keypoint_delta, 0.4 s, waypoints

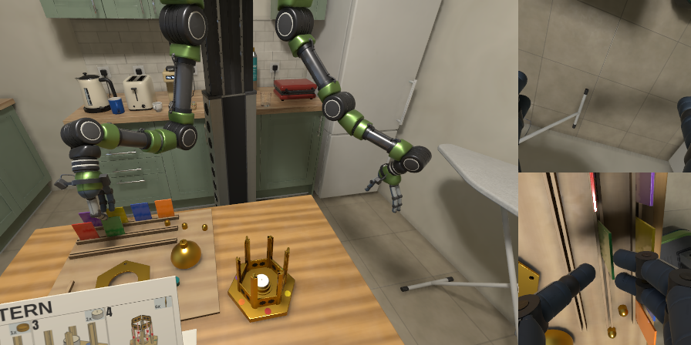R -453 499 550, -2 100 8, -21 -8 97, 16, tips 0 -17 146, 12 16 147, -12 16 147. L 520 644 807, 0 100 0, -45 0 89, 126, tips 0 75 145, 12 -74 147, -12 -74 147. Base. Camera 1484, 1 54 84, 100 -1 0

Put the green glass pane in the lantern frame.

R497546516504498486504502486t500500499i500500500m500500500 L500500500 B500500500
